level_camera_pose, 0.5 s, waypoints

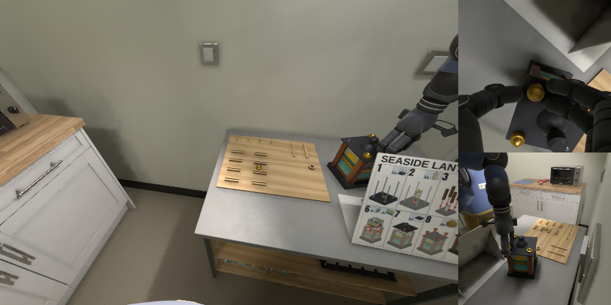R 582 441 473, -1 100 0, -92 -1 -40, 31, tips 0 -28 158, 15 26 161, -15 26 160. Base. Camera 611, 0 68 74, 100 1 0
R645610368499600500408499460031t500500500i500500500m500500500 B500500500

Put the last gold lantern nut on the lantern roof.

R643600369500600500411500455031
